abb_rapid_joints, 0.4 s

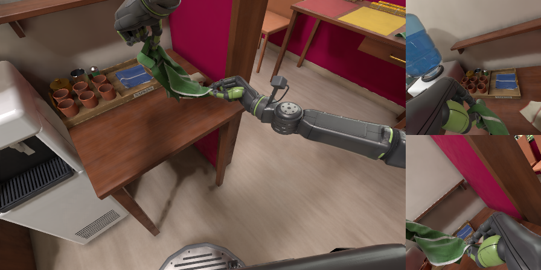R joints 56 58 -76 112 155 15 -5, 538 -100 175, 26 95 -19, 97 -25 7, 0, tips 14 41 123, 17 52 125, 7 45 63, -11 43 56, -22 42 51. L joints 124 7 -108 83 81 -99 132, 558 50 313, 32 -3 -95, -49 -86 -14, 0, tips 14 -38 124, 18 -52 124, 7 -45 63, -10 -43 56, -22 -42 51. Torso joints 375. Base. Head -8 52. Camera 97 -13 536, 61 -8 -79, -14 -99 0
T_ROB_R: MoveAbsJ [56.1,58.3,-75.5,111.8,154.5,14.8,-4.5], vmax, fine, tool0;
T_ROB_R: g_MoveTo 0.0;
T_ROB_R: Set_thumb [14.4,41.1,123.0];
T_ROB_R: Set_index [16.6,52.3,124.5];
T_ROB_R: Set_middle [6.5,45.1,62.9];
T_ROB_R: Set_ring [-10.5,42.6,55.8];
T_ROB_R: Set_little [-22.0,41.6,50.9];
T_ROB_L: MoveAbsJ [124.3,7.2,-108.5,83.2,80.9,-99.3,132.3], vmax, fine, tool0;
T_ROB_L: g_MoveTo 0.0;
T_ROB_L: Set_thumb [13.7,-38.3,123.7];
T_ROB_L: Set_index [18.1,-51.7,124.5];
T_ROB_L: Set_middle [6.7,-44.8,62.7];
T_ROB_L: Set_ring [-10.0,-43.3,55.7];
T_ROB_L: Set_little [-21.7,-41.5,51.1];
Set_torso [374.7];
Set_base [0.0,0.0,0.0];
Set_head [-8.0,52.0];

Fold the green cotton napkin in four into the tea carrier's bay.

T_ROB_R: MoveAbsJ [86.3,62.5,-101.4,108.1,164.6,1.0,-10.4], vmax, fine, tool0;
T_ROB_R: Set_thumb [16.6,49.3,120.2];
T_ROB_R: Set_index [18.9,41.3,119.8];
T_ROB_R: Set_middle [6.5,45.1,62.7];
T_ROB_R: Set_ring [-10.8,42.8,55.6];
T_ROB_R: Set_little [-21.3,40.8,51.5];
T_ROB_L: MoveAbsJ [123.1,12.9,-108.0,92.1,75.1,-93.8,132.4], vmax, fine, tool0;
T_ROB_L: Set_thumb [16.8,-50.5,119.7];
T_ROB_L: Set_index [19.1,-40.5,119.6];
T_ROB_L: Set_middle [6.7,-44.8,62.6];
T_ROB_L: Set_ring [-10.2,-43.6,55.5];
T_ROB_L: Set_little [-21.3,-41.5,51.1];
Set_base [0.0,-0.1,0.0];
Set_head [-8.1,52.0];
